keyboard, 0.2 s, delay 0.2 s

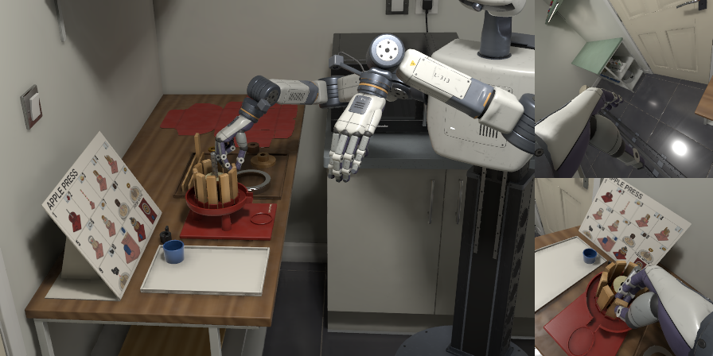R -130 885 1792, 4 97 -25, -98 -1 -19, 7, tips 15 35 124, 24 56 125, 6 56 125, -10 43 56, -22 41 51. L 139 642 1300, 0 100 0, 59 0 81, 96, tips 15 12 123, 21 -106 124, 4 -106 125, -13 -107 122, -28 -104 102. Base. Camera 1059, -2 46 89, 100 4 0

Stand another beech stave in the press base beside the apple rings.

R> z12 thumb 0 -5 0 index 0 6 0 middle 0 6 0 ring 0 -1 2 little 0 -1 1
